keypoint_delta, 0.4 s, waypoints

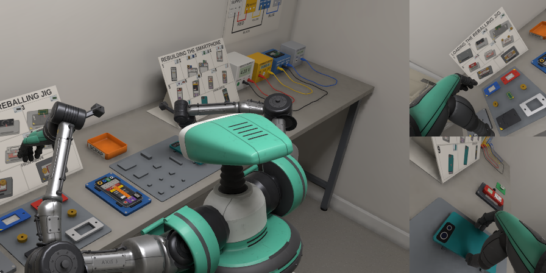R 78 1026 1668, 0 100 -1, 65 0 76, 59, tips 15 11 124, 23 84 125, 6 85 125, -10 40 60, -21 40 54. L -304 774 1100, 0 100 0, 76 0 -65, 96, tips 15 12 123, 21 -106 124, 4 -106 125, -13 -107 122, -28 -104 102. Base. Camera 1055, 6 50 86, 99 -12 0

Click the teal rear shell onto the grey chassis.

R500489500510500512489500488t500508500i500499500m500495500r500501497l500501498 L500500500 B500500500
